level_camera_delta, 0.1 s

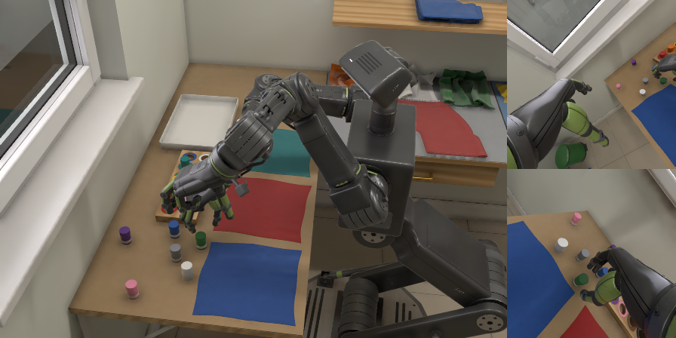R -143 1057 1102, -1 100 0, -96 -1 -29, 46, tips 15 17 125, 24 78 125, 7 77 126, -10 41 66, -21 39 60. L -111 749 822, 0 100 0, 97 0 -23, 96, tips 15 12 123, 23 -106 124, 6 -106 125, -10 -40 66, -22 -39 60. Base. Camera 1141, -1 62 78, 100 1 0

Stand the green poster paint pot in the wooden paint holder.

R499501500500500500501t500500500i500500500m500500500r500500500l500500500 L500500500t500500500i500500500m500500500r500500500l500500500 B500500500
